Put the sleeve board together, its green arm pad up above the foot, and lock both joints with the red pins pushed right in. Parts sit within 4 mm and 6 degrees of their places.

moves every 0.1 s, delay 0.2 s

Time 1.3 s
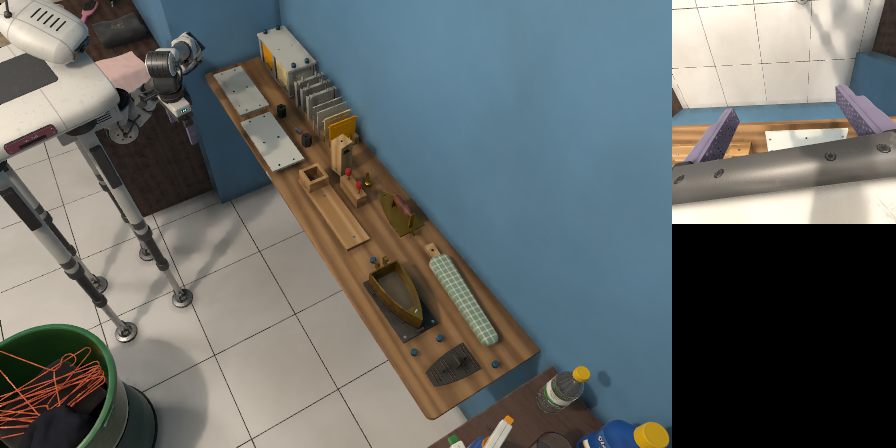C554 R384756517501600500436500576110e377741596

hold
R500499500
R500495500e500495500
R500489500e500489500
R500483500e500483500
R500479500e500480500
R500475500e499477499
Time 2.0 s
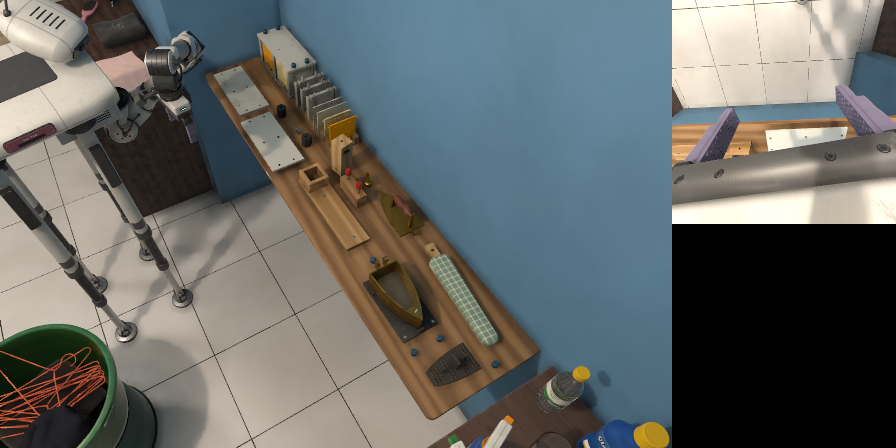C554 R384753517501600500436500576110e377739596

R500474500e499476498
R500476500e500477499
R500477500e500477500
R500478500e500477500
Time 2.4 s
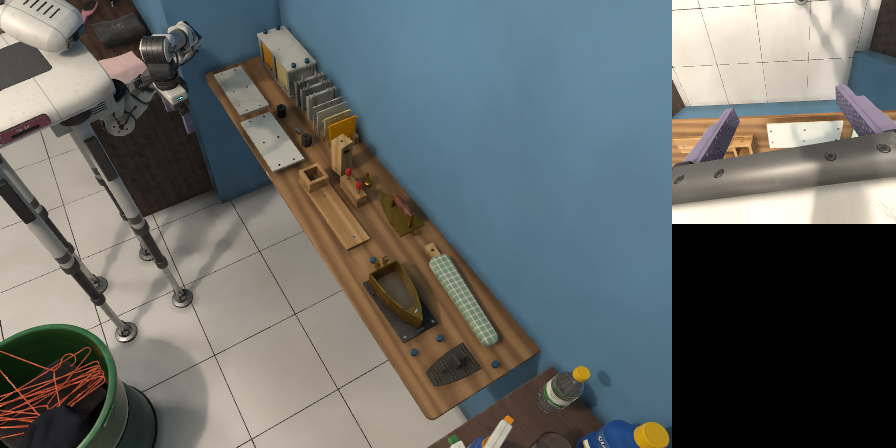C554 R384744517501600500436500576110e376730595

R500477500e500477500
R500477500e500477500
R500479500e500478500
R500479500e500479500
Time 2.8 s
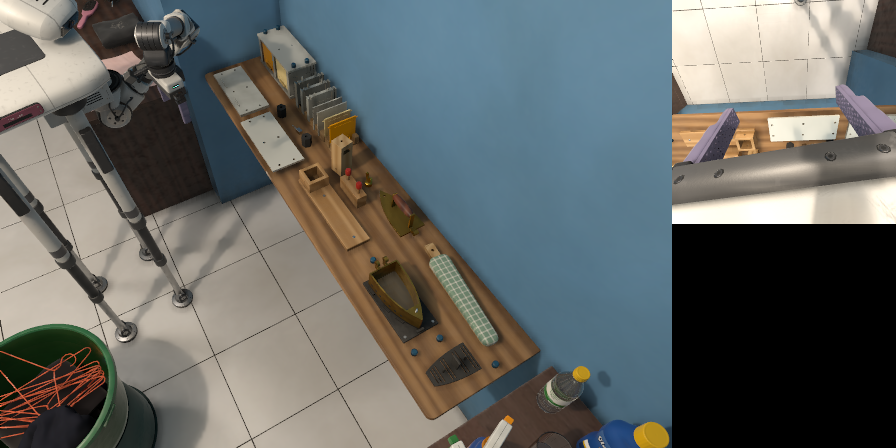C554 R384734517501600500436500576110e376720595

R500479500e500479500
R500479500e500479500
R500479500e500479500
R500480500e500480500
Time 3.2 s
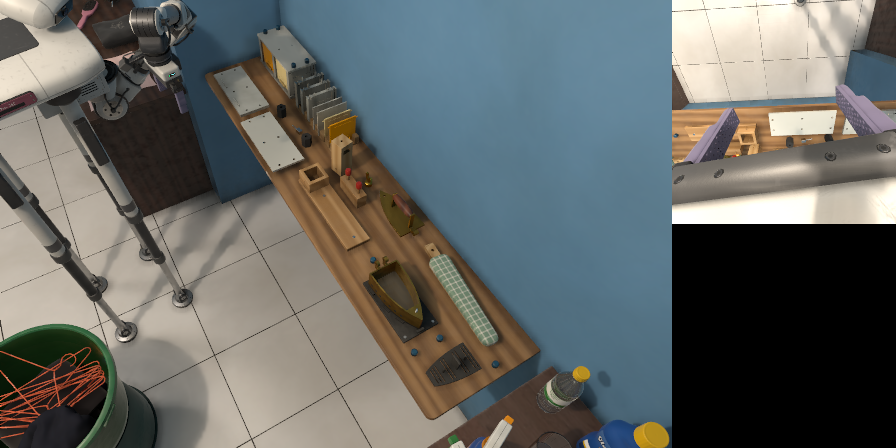C554 R384724517501600500436500576110e376709595

R500480500e500480500
R500480500e500480500
R500480500e500479500
R500480500e500479500
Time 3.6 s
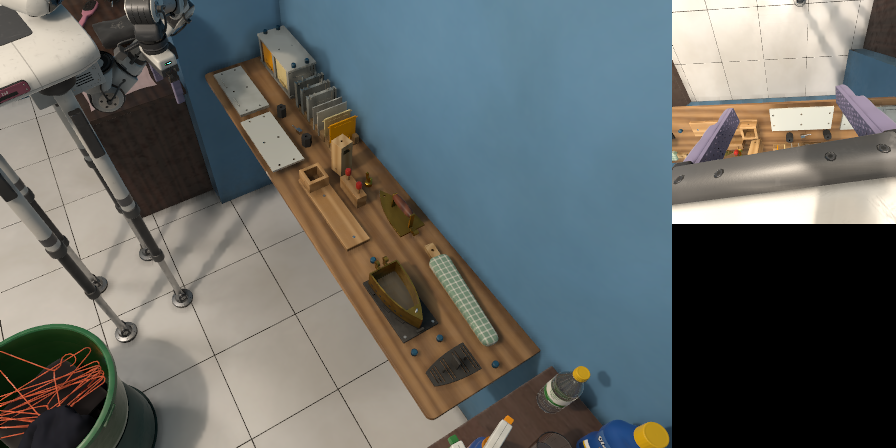C554 R384716517501600500436500576110e376701595

R500480500e500479500
R500479500e500479500
R500480500e501479500
R500482500e501480502
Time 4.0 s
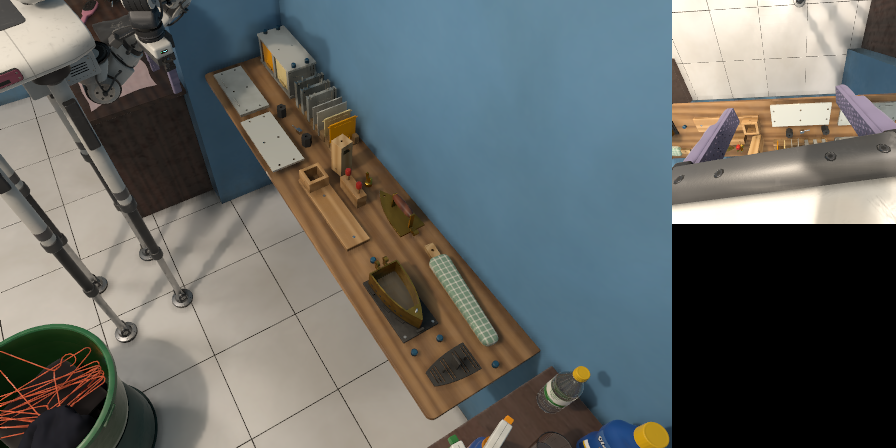C554 R384707517501600500436500576110e376692595

R500487500e502484502
R500493500e501491501
hold
hold
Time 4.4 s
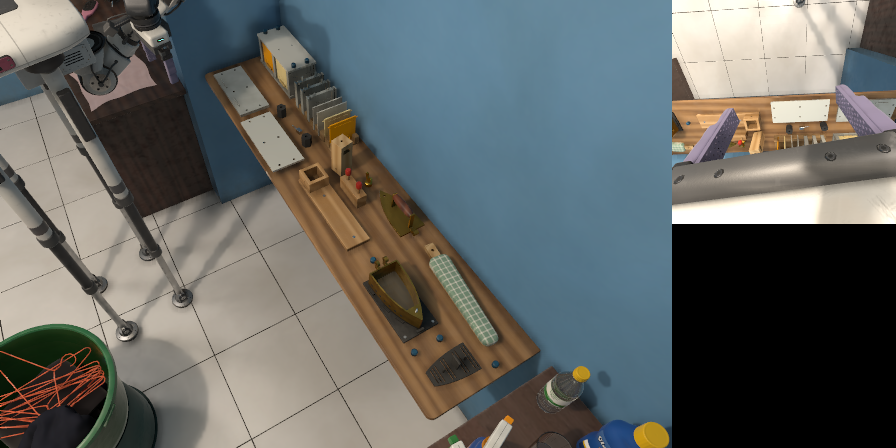C554 R384701517501600500436500576110e377687596

hold
hold
B501499501
B502495505
B505490511
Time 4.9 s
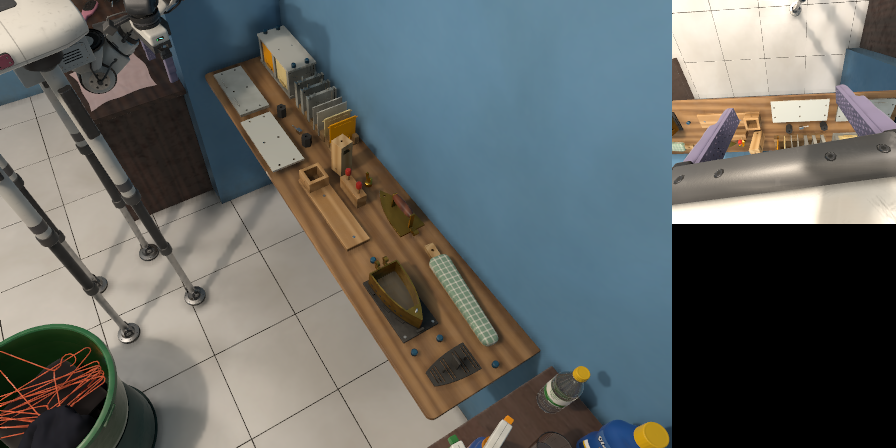C554 R384701517501600500436500576110e377686596

B507485518
B510480524
B513474530
B516470535
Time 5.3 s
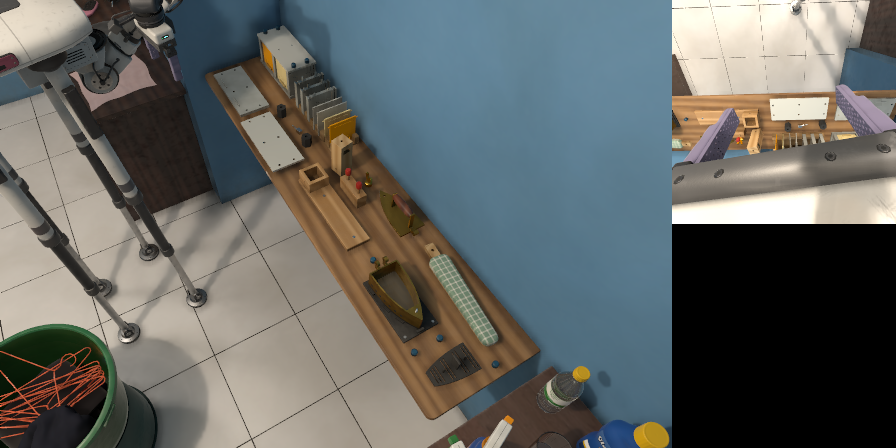C554 R389701519501600500433500574110e379686598

B518466540
B519463543
B521461547
B522459549
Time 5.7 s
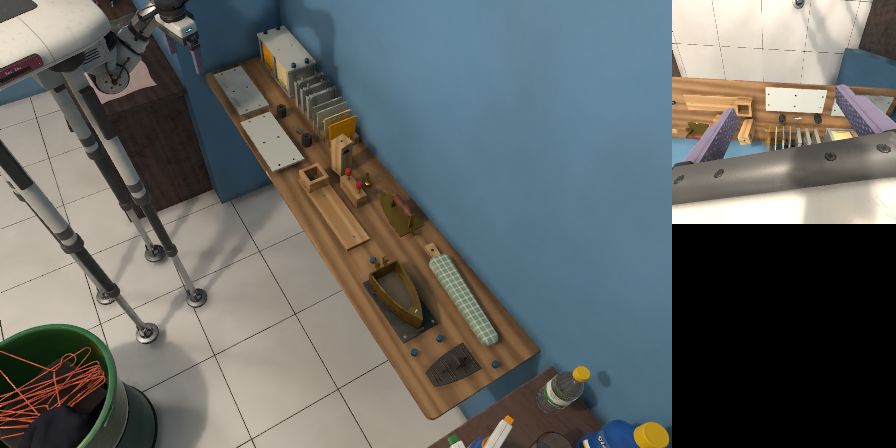C554 R400701525501600500427500568110e384686603

B524457552
B524456553
B524455553
B523456552
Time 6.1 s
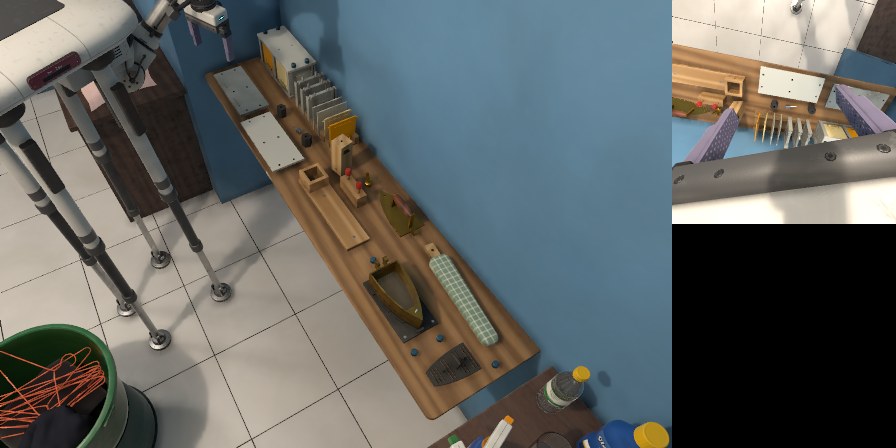C554 R417701538501600500418500557110e390686612

B523457551
B522459549
B521460547
B520463543
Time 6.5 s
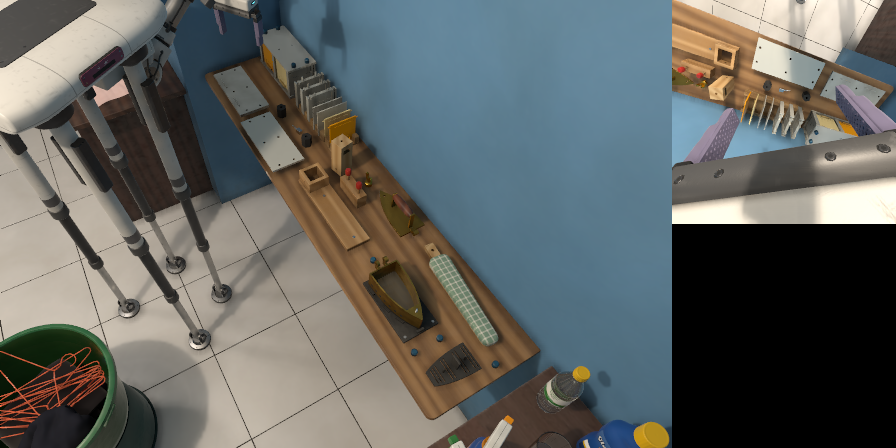C554 R433701553500600500410500544110e395686623

B518467539
B515471534
B512476530
B510480524
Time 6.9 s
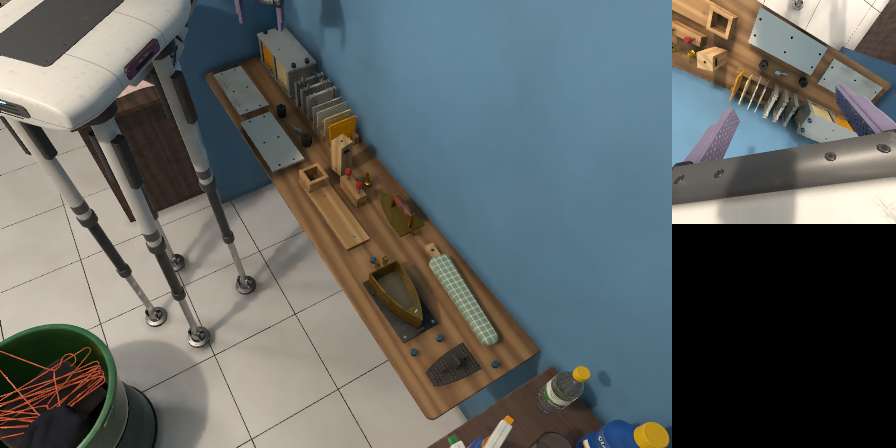C554 R445701568500600500406500533110e398686633

B508485518
B505490511
hold
hold
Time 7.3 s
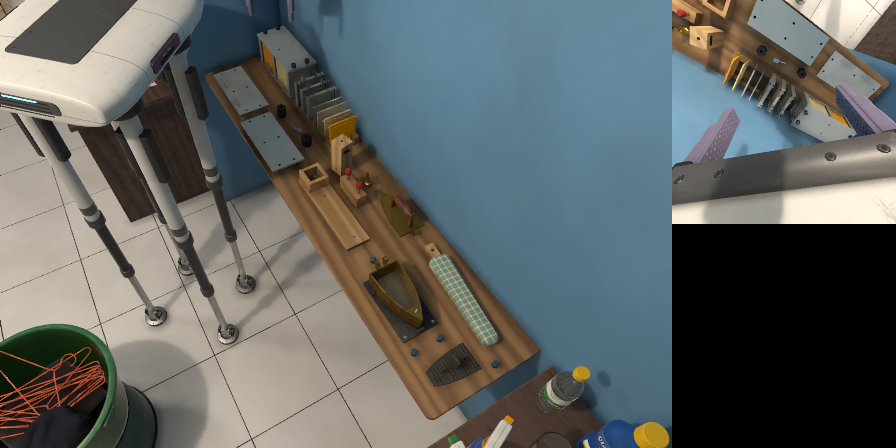C554 R451701578500600500403500526110e399686638

hold
hold
hold
hold
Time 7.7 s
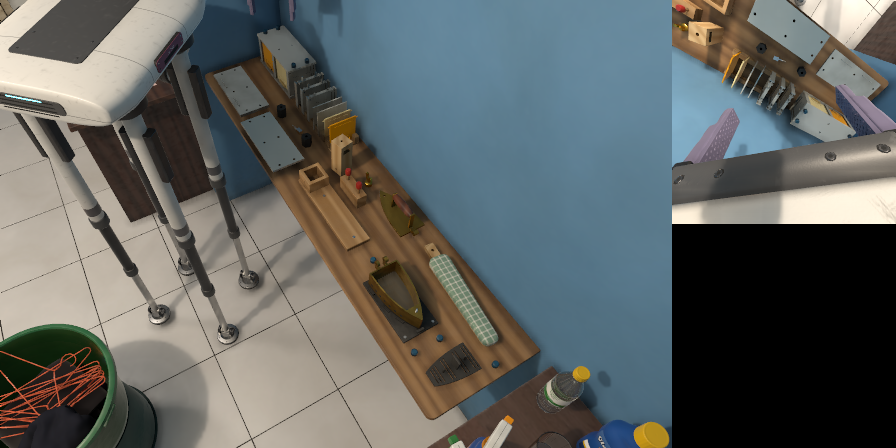C554 R451701578500600500403500525110e399686639

hold
R506508495500502500475
R513518490500504500500
R521529485500506500500
R527536481500508500500
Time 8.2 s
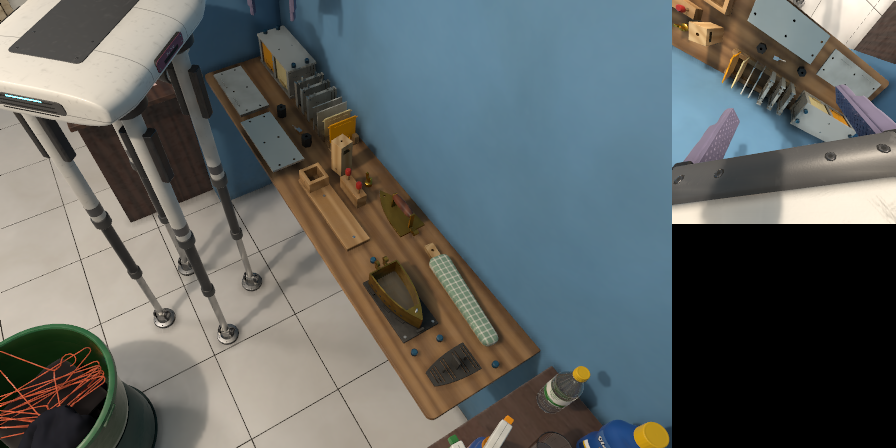C554 R452702578500600500403500526110e400686639

R530541479500509500500
R531543477500510500500
R531544477500510500500
R531544477500510500500
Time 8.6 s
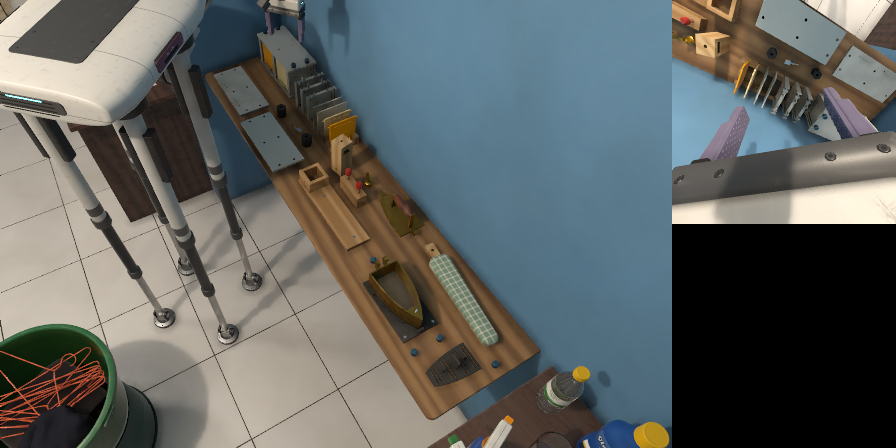C554 R462715571500600501407500536085e410692636

R531543477499509499500
R532543477499509499500
R532543478500509500500
R532544478500510500500
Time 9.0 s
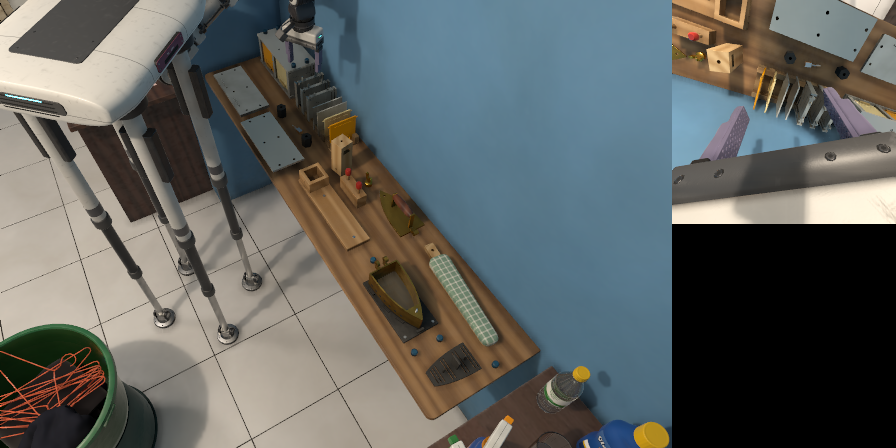C554 R476735560500600500413500550085e425702629

R531543477500510499500
R531543478500510499500
R531544478500509500500
R530545479499509500500
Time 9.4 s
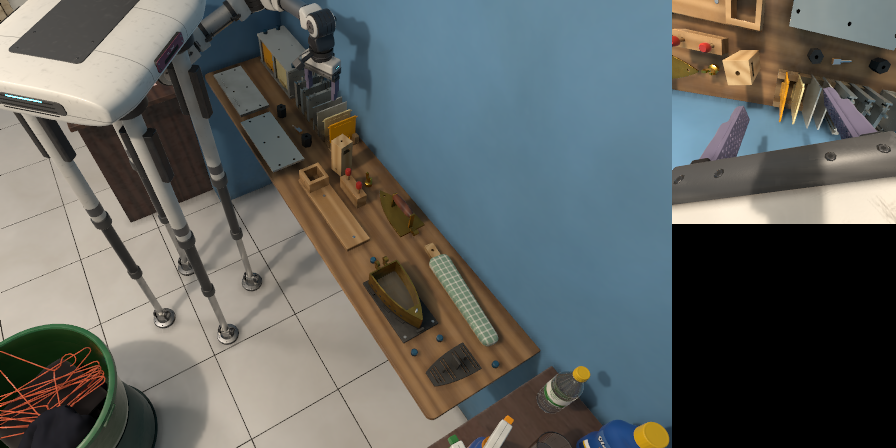C554 R488751552500600500420499560085e434709623

R524544483499509499500
R518540488500508499500
R510532493500506499500
R504522497500504500500
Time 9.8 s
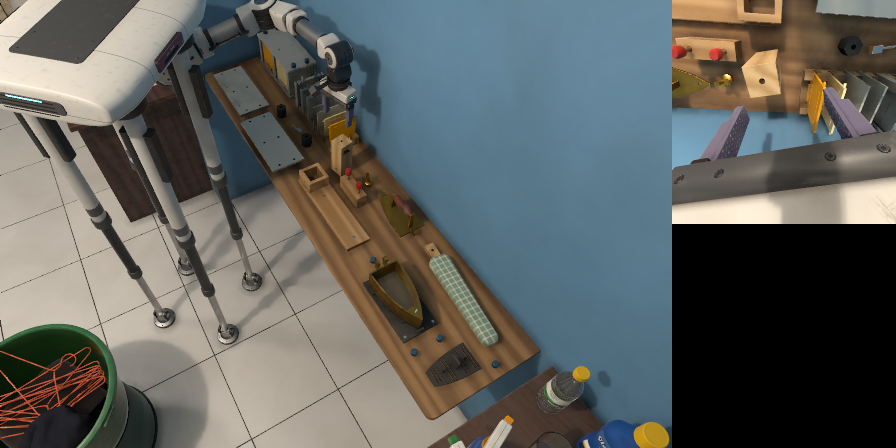C554 R500771543500600500430500571085e443721612

R501512500
hold
hold
hold
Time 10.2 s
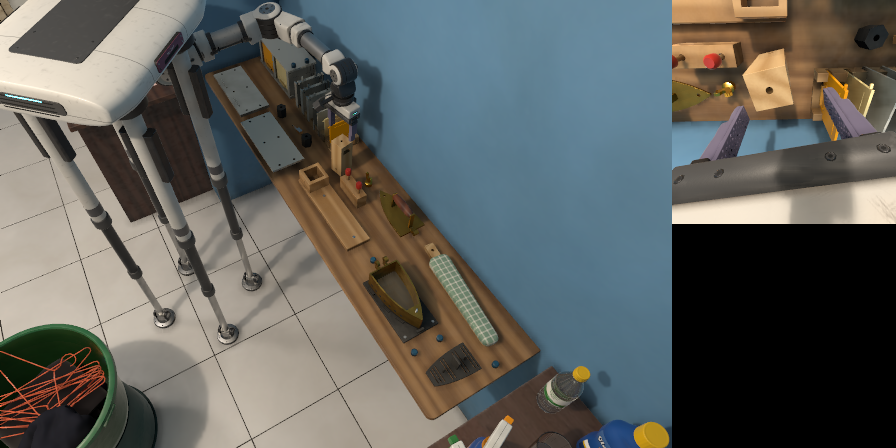C554 R502779542499600500433499574085e444725611

hold
R500503492499501499500
R501507486499501499483
R501516487
R501523494
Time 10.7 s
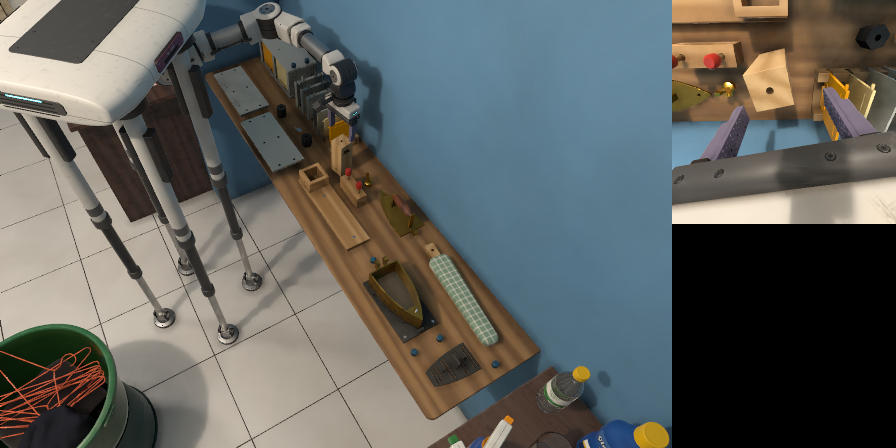C554 R502779541500600500433500574085e445725611

R500527499
R500526500
R500523500
R500518500
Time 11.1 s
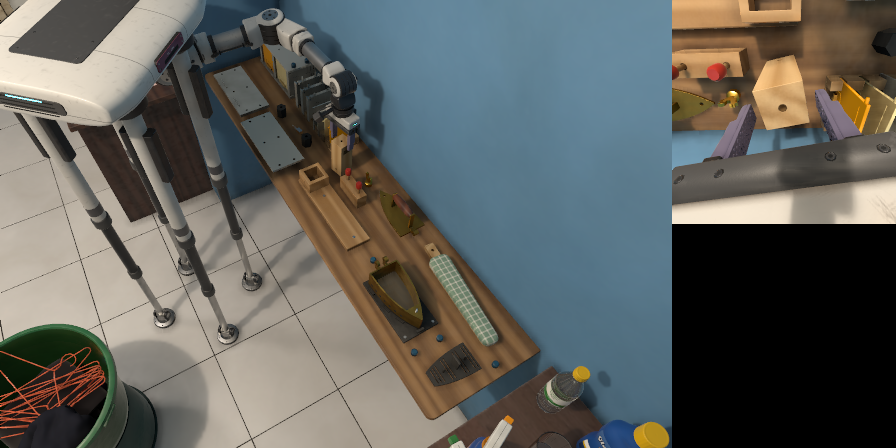C554 R502788538500600500434501575068e446729609

R500510500
hold
hold
R500499500500500500460
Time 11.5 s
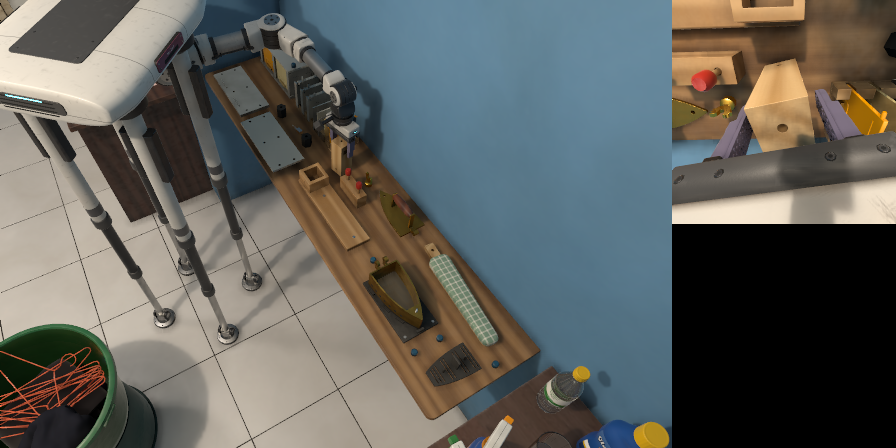C554 R502795538500600499434501575068e446733609

R500499500500500500460
R500500500500500500460
hold
hold
R500500500500500500460
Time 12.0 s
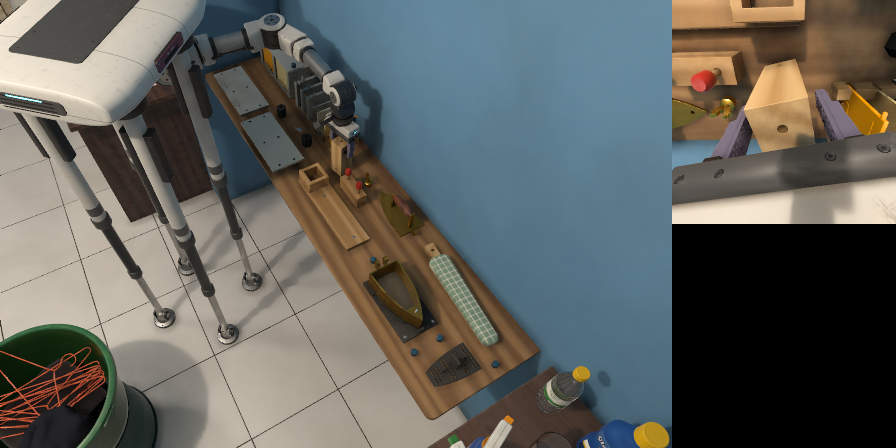C554 R502795538500600499434501575061e446733609

R499500500500500500490
R499500500500500500490
R500500500500500500490
hold
hold
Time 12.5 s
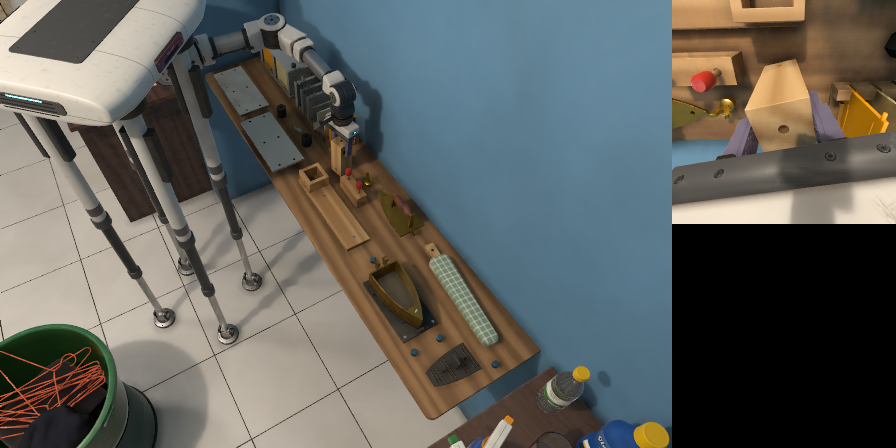C554 R502795538501600499434501575050e446733609

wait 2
R500490500
R500480500500501500500
R498469498
R495466496500502500500
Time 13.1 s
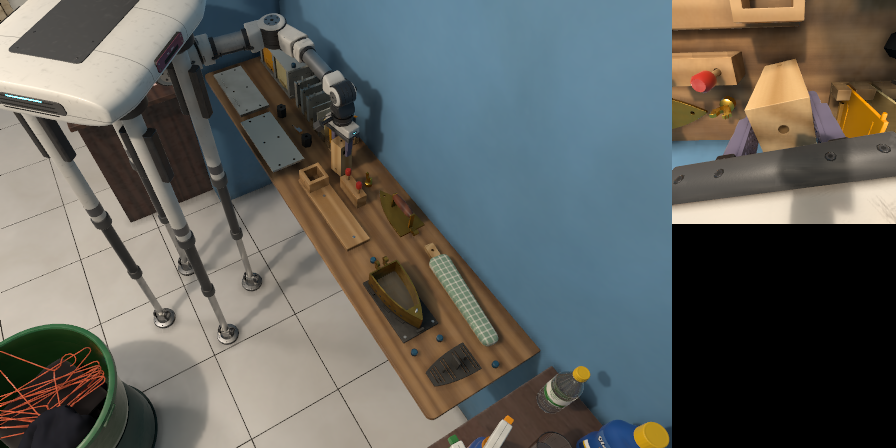C554 R502794538500600500434501575050e446732609

R494471495500502500500
R492479494500503500500
R488484492500503500500
R483486487500505500500
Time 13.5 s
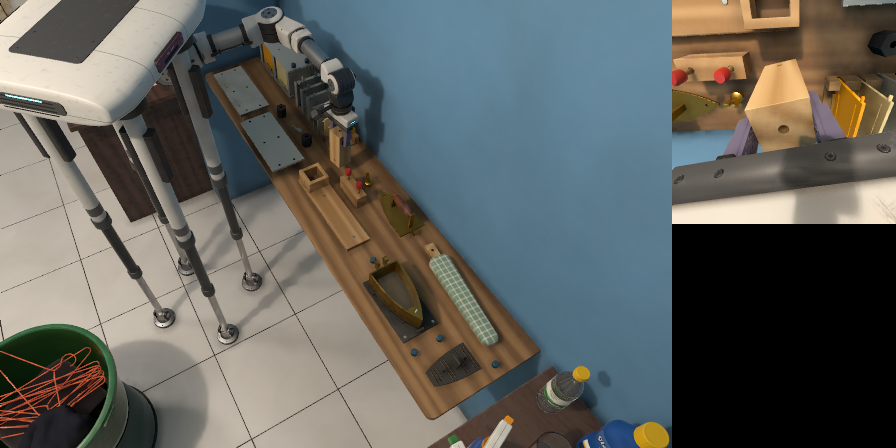C554 R501782537501600499435501576050e446726609

R474488480500506500500
R467492475500507500500
R465496474500507501500
R468498476500507501500
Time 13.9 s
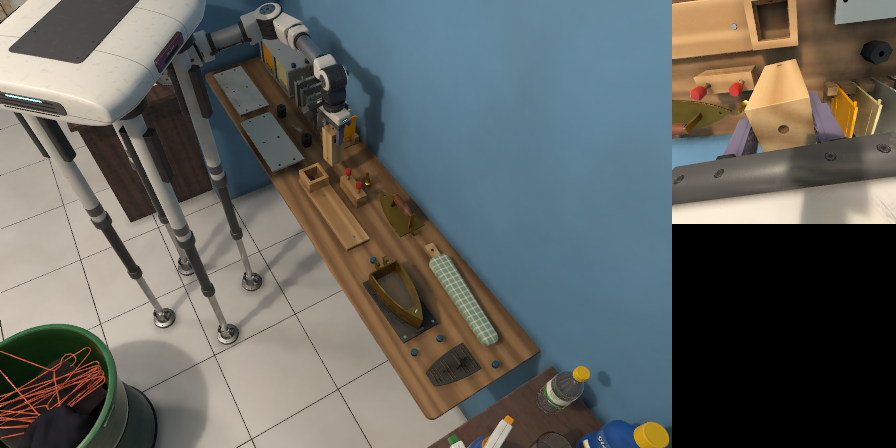C554 R494777531501600500440501580050e445723608

R475499482500505500500
R483499488500503500500
R492499494
hold
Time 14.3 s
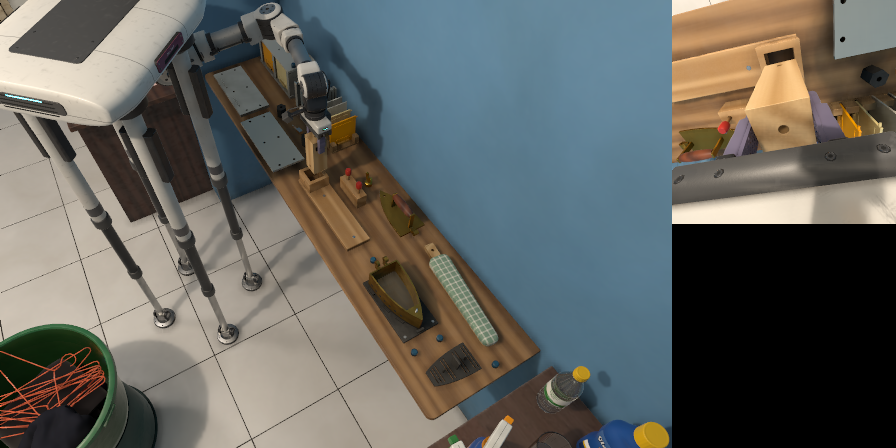C554 R481776522500600500448500585050e446721605

hold
hold
R500508501500501500500
R501515501500502500500
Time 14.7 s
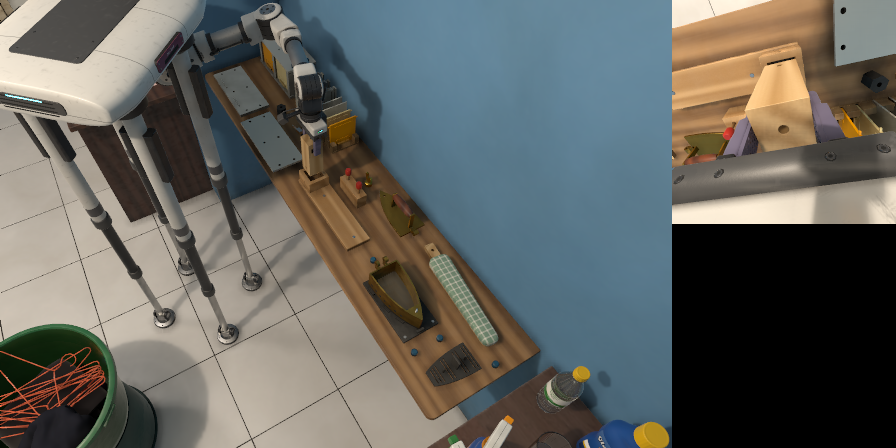C554 R479776520500600500449500586050e446721605

R501517501
R500513500
R500512500
R500514500
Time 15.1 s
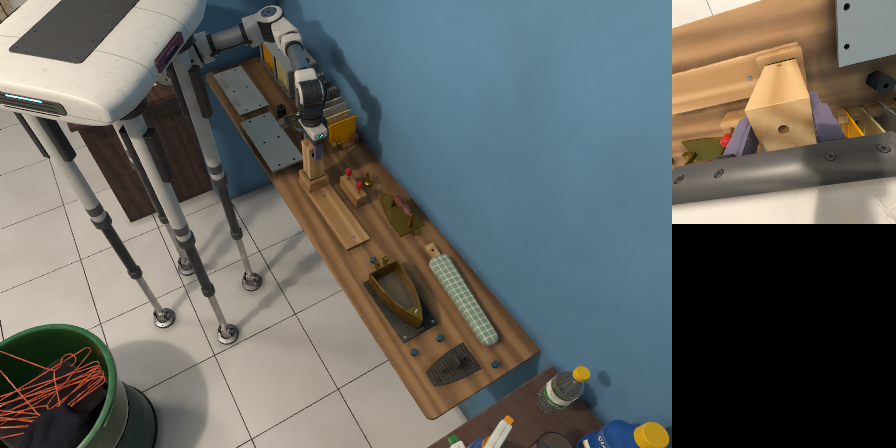C554 R479782521500600500450500587050e447724605

R500517500
R499519500
R499517500
R500513500
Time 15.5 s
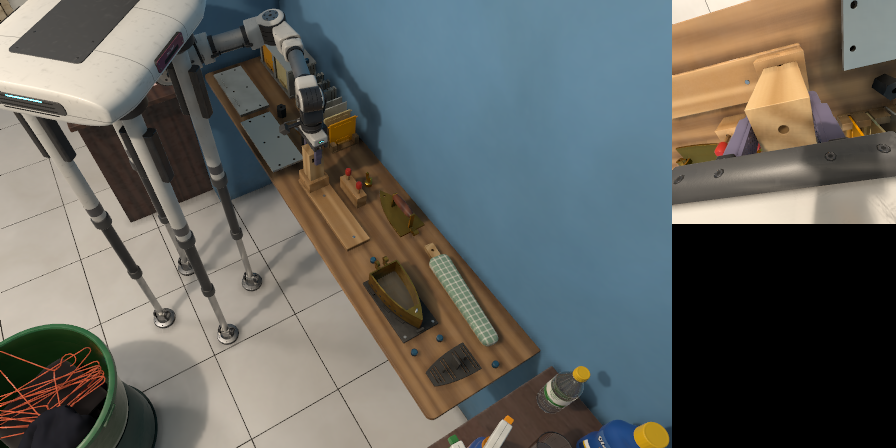C554 R479787521500600500450500587050e447726605

R500507500
hold
hold
R500503500500500500516
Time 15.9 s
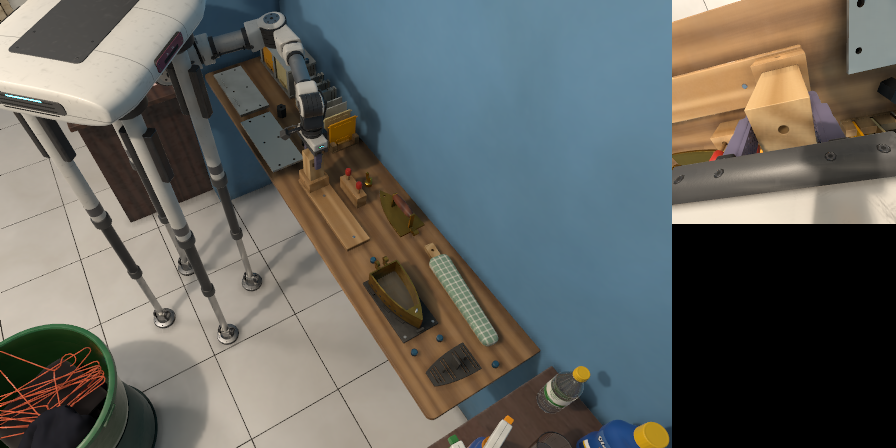C554 R479791521500600500450500587050e447729605

hold
hold
hold
hold
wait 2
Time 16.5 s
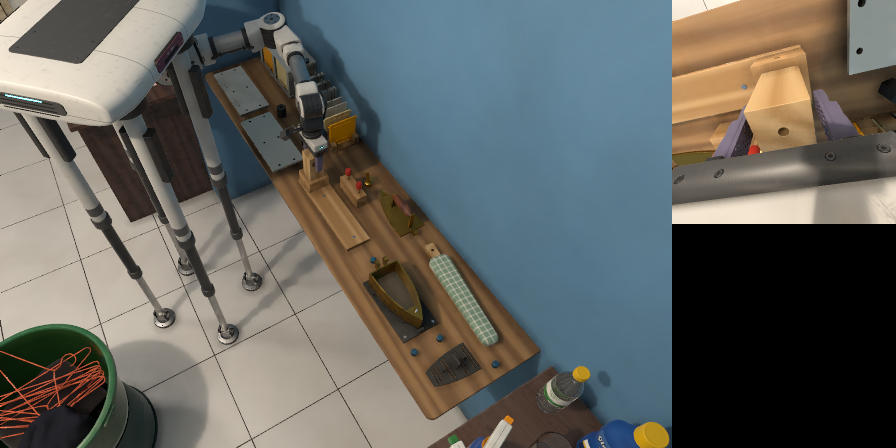C554 R479792521500600500450500587066e448729605

hold
R500489500
R501476500500500499500
R504464497501499498500
R510462493503498496480
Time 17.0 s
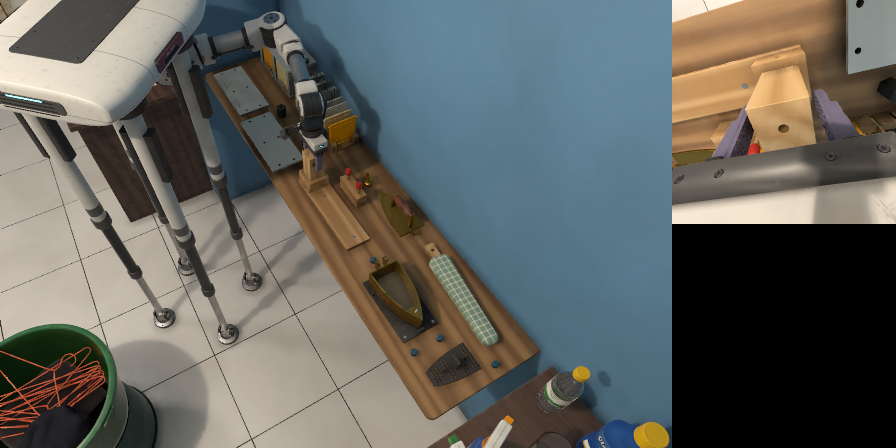C554 R479789521500600500450500587066e447729605

R521475485507496492500
R532492478510494488500
R537503473512493486500
R538505473512492486500
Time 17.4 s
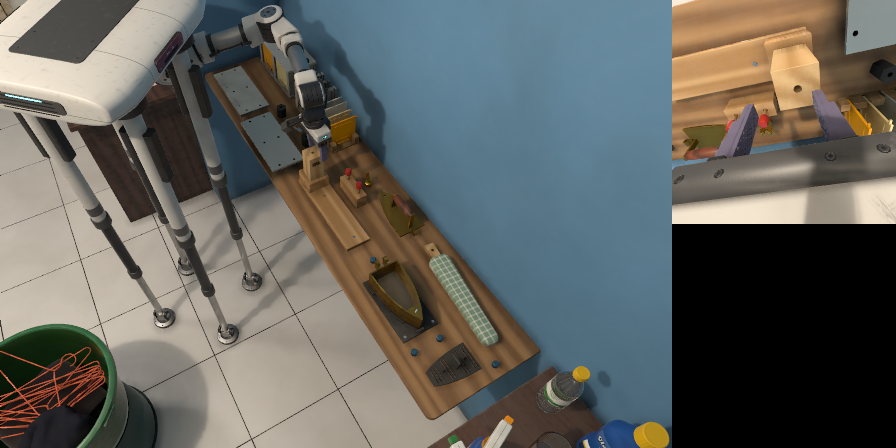C554 R485777517508599506447499585055e448720600

R538505473512492485500
R537506474511492485500
R534508477512493485500
R530513480512493485500
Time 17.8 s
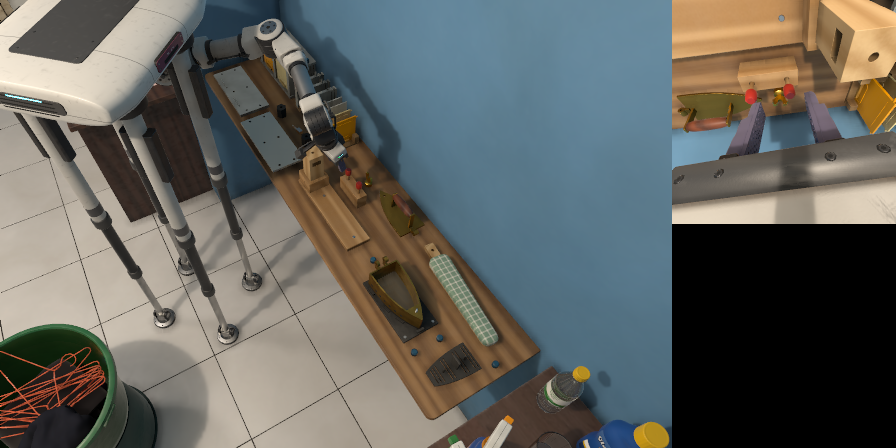C554 R502779504527593526436497577046e450718571

R522520486512493485500
R515526492511493485500
R508525498509495488500
R503521500506497492500
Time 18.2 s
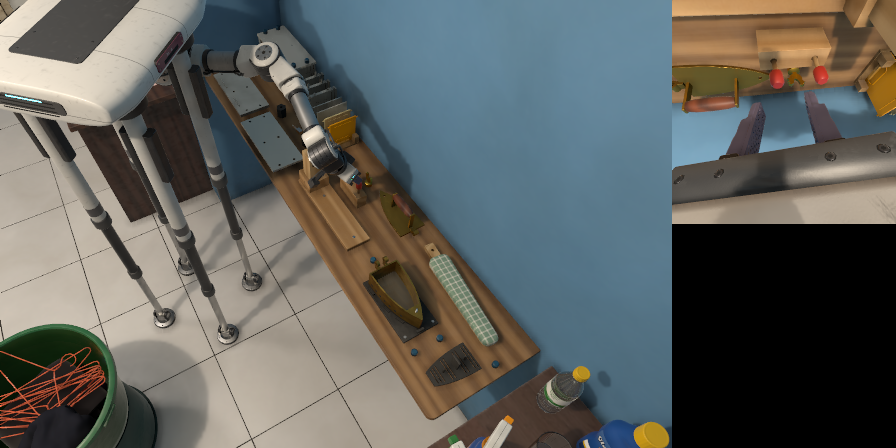C554 R511785498539582542429498570046e449723555

R501511501503498496500
hold
R500500500
hold
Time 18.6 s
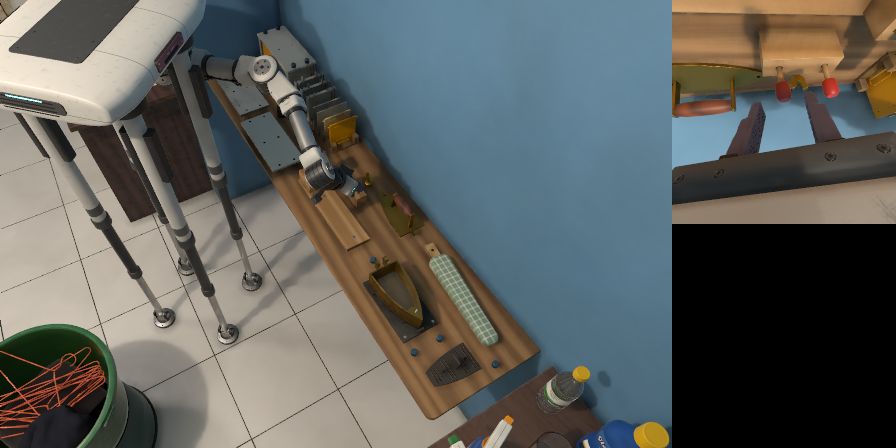C554 R513792498544574550425500566046e447728548

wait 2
R505508505500500500492
R509515510
R511518513
R509514511499501500500
R506508507
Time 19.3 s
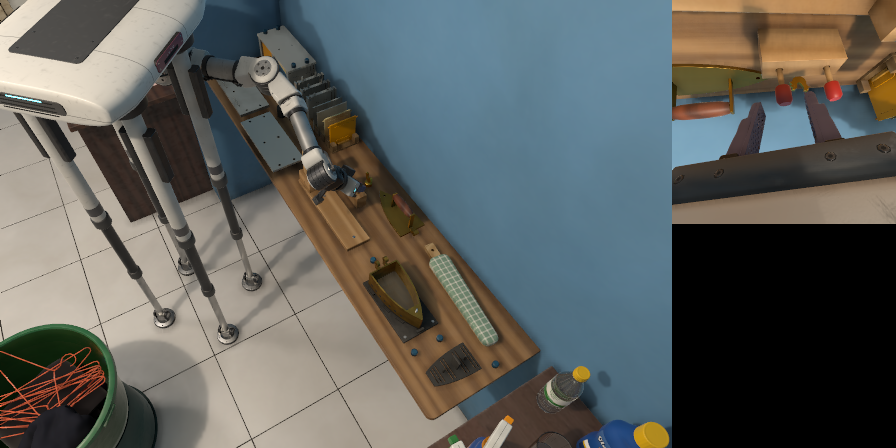C554 R514795500544574550425500567039e448730548

hold
hold
R500500499500500500462
hold
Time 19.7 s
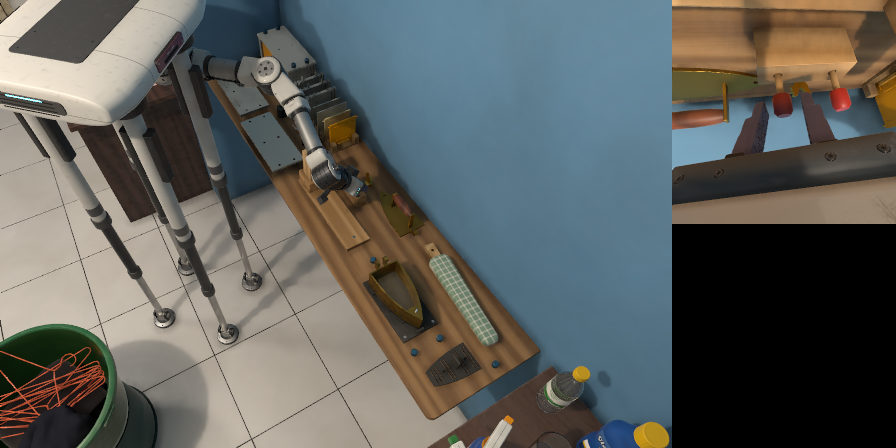C554 R517799503545575549426500567038e449732551

hold
hold
hold
hold
hold
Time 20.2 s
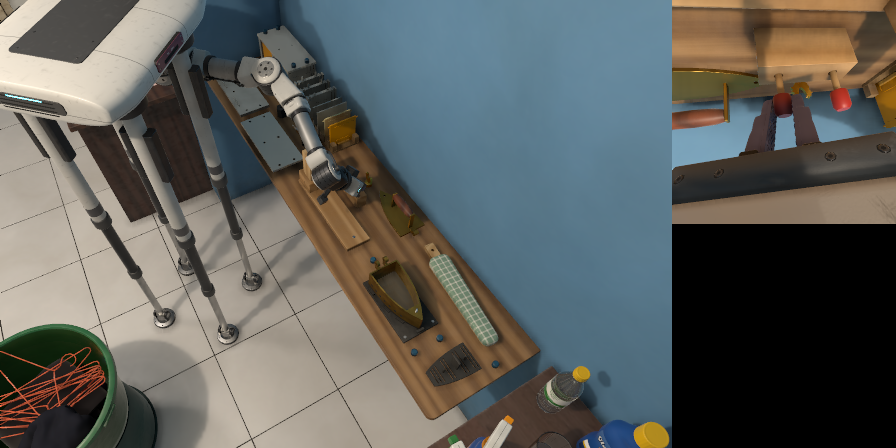C554 R517799503545575549426500567018e449732551

hold
R500488500
R500476500
R499464500500499499500
R497462499499497499500
R492471497495493496500
